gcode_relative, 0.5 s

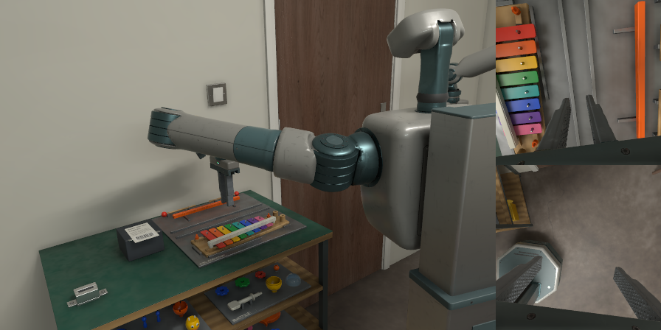R 436 -393 1032, 0 0 -100, 0 -100 0, 128. L 603 385 884, 0 0 -100, 94 34 -1, 28. Base. Camera -678 619 1421, 93 -23 -30, -26 -96 -6

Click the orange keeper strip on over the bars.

T2 G91 G1 X102.1 Y9.5 Z-3.0 A0.0 B0.0 C-0.9 S28.4
